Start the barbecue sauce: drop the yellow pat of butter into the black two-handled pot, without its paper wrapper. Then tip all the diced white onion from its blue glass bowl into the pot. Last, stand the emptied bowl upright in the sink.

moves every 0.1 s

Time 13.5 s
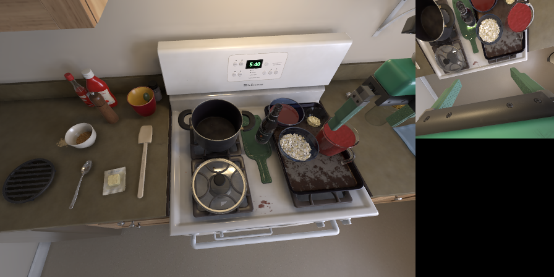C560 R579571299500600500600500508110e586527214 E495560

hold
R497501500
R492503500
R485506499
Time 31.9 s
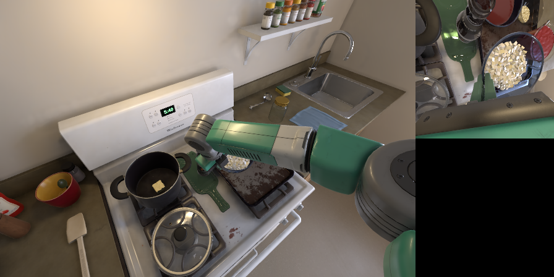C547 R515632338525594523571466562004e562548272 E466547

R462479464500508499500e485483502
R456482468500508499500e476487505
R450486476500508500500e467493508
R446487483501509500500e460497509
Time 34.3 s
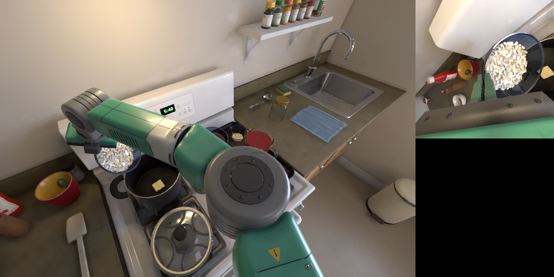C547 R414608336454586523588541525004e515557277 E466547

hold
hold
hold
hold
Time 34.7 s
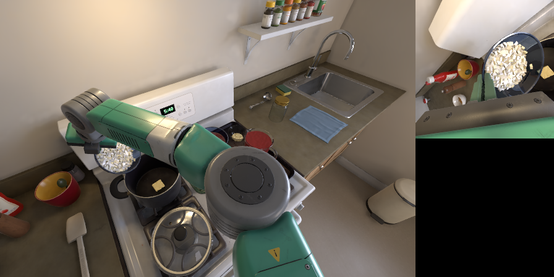C547 R414608336454586523588541525004e515557277 E466547

hold
hold
R505496500501500506500
R510493499502500512500
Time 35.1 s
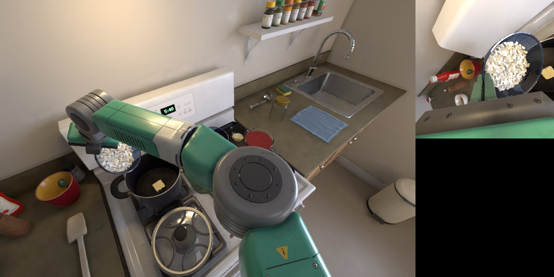C547 R415607336449582524585546525004e518558277 E466547

R517494498503500515500
R518494497503500517500
R520494497503500518500
R520493497503500518500
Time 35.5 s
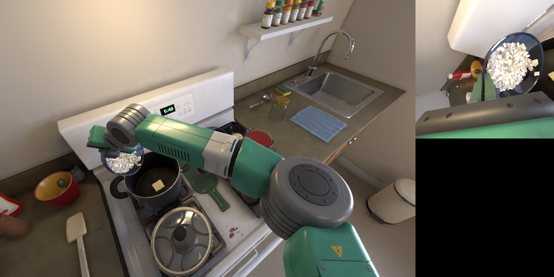C547 R423605335430566527571564528004e538565278 E466547

R519493496504500517500e541523493
R518494497503500516500e536522491
R517495497503500515500
R516495497503500515500
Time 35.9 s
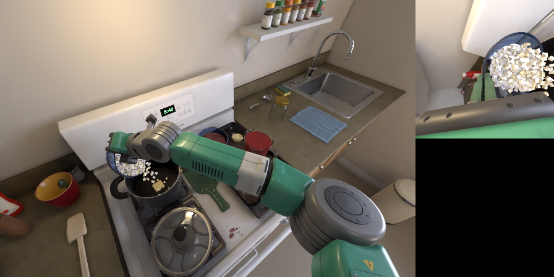C547 R429604334418549529557576530004e553575275 E466547

R516495497503500515500
R517496498503500515500
R517497497503500515500
R518498497503500515500
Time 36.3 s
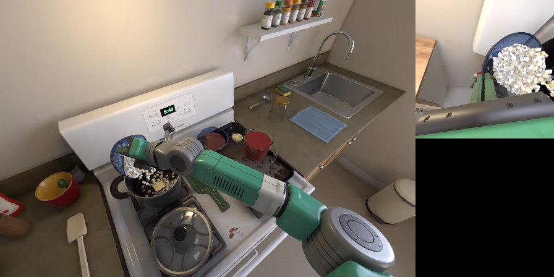C547 R436602332410529531539586534004e563590268 E466547

R518498497503500515500
R518499497503500515500
R517499497503500515500
R518500497503500515500
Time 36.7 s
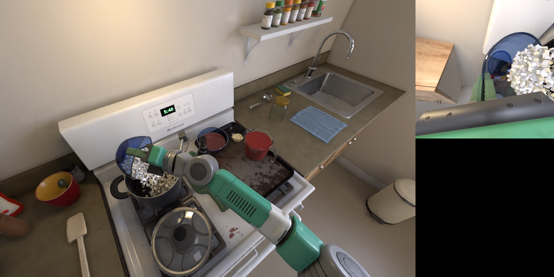C547 R445602331405506531518591537004e565610257 E466547

R518501497504500515500
R519502497504500515500
R519502496503500516500
R521502496503500517500
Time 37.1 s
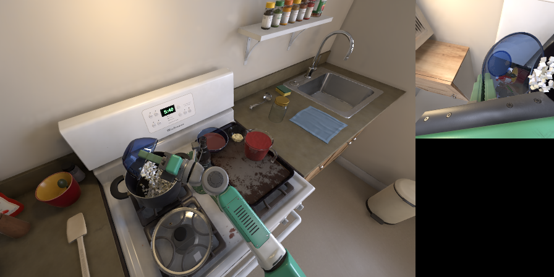C547 R453603330406486531500591541004e557628243 E466547

R522503495504500518500
R522503496504500518500
R517503497503500515500
R511502498502500510500
